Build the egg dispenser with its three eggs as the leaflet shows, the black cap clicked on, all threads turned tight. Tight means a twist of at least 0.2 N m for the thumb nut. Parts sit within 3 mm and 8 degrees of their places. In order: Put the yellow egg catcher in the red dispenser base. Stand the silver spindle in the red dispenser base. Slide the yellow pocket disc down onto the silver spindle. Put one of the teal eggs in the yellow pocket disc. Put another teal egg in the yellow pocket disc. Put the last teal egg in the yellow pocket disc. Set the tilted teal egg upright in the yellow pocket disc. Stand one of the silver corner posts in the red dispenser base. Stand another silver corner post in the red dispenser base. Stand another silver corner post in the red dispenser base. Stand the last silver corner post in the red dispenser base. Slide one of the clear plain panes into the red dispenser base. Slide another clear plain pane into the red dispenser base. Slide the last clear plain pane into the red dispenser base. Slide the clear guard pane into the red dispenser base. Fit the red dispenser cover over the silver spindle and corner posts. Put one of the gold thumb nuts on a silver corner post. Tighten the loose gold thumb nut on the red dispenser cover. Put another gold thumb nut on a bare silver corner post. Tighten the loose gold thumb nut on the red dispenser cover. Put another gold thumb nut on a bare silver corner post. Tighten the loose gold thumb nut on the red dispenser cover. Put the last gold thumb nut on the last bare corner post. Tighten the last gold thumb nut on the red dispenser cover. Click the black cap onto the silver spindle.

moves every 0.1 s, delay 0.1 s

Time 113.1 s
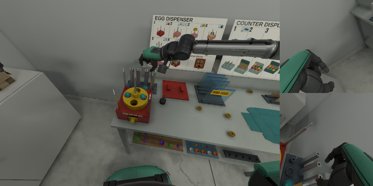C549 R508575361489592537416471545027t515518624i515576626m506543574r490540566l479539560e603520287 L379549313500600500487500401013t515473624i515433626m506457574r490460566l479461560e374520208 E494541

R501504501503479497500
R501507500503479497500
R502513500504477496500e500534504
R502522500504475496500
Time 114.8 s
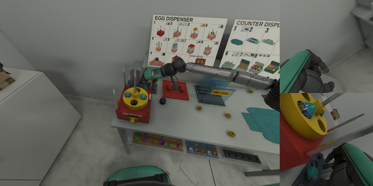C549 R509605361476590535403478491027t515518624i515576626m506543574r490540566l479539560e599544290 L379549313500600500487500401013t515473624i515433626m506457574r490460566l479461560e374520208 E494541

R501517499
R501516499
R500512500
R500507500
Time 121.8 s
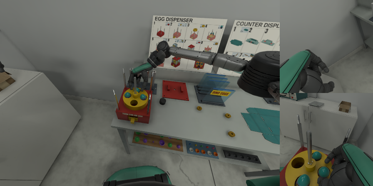C548 R496592338490588453401497514023t515521624i515573625m507543573r490542563l479539558e582537300 L379549313500600500487500401013t515473624i515433626m506457574r490460566l479461560e374521208 E494541

R501498499r500499501l500500501 L502499500t500501500i500498500
R501489500r500499501 L511500500t500506500i500494500
R500478500 L522501501500501502500
R500464500r500499501 L536501503501502503500
R501455500e503479499 L547502504501502503500
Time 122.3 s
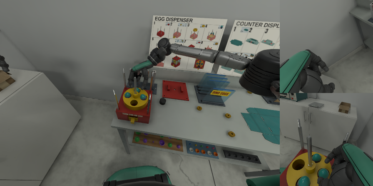C549 R496587338490588453401497514023t515521624i515573625m507543574r490541565l479539559e582535300 L383550314499600500486500401020t515478625i515429626m506457574r490460566l479461560e374521208 E494541

R508449500501502499500e509474496 L554502504501502503500
R518450499501505498500e518474490 L557503504501503503500
R533460500503510497500 L559503504501503504500
R546473500504513496500 L559502505501502504500
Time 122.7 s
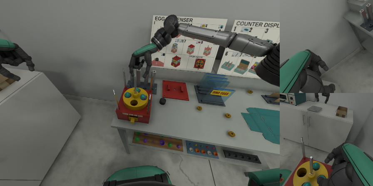C549 R498570338490588454401498516023t515521624i515573625m507543574r490540566l479539559e587525298 L402550315495600501483500401022t515479624i515428626m506457574r490460566l479461560e373529217 E494541

R555485499505515495500 L560501505501502504500
R557491499506516494500e541493466 L560501505501503504500
R557493499506516494500e537494464 L559502504501503504500
R556494499505516494500e533499464 L558503503501503504500
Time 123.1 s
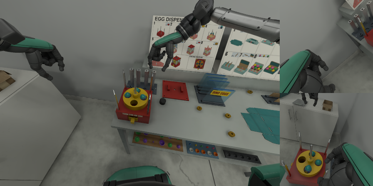C549 R521559339487592464408502538023t515521624i515573625m507543574r490540566l479539559e605521285 L429552318488599503480501402022t515479624i515428626m506457574r490460566l479461560e377546241 E494541

R556493499505516494500e528503463 L558502504501503504500
R556494499505516493500e525506463 L558503504501503504500
R556494499506516493500e521506464 L559503504501503504500e533488544
R556494499506516494500 L558503504501502504500e531476539
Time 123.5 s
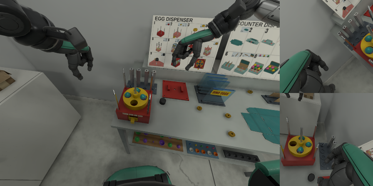C549 R545557339488596475420506560023t515521624i515573625m507543574r490540566l479539559e618522270 L453553321483598505476501403022t515479624i515428626m506457574r490460566l479461560e390550263 E494541

R556494499506516494500 L557502504501502504500e534472536
R556494499505517494500 L558502503501503503500e537474532
R555494499505517494500 L558503504502503503500e541473529
R554494499506516493500 L556504504502503503500e545478525
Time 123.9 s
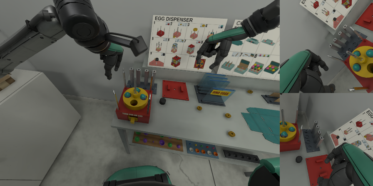C549 R569554340491599486438505578023t515521624i515573625m507543574r490540566l479539559e625526255 L478554323476597507472500404022t515479624i515428626m506457574r490460566l479461560e405539279 E494541

R551495500506515493500 L551510504501502503500e544490520
R546495500505513494500 L544515503501502502500e539499514
R535496500503510496500 L531522502501502501500
R523497500502507497500 L519527502
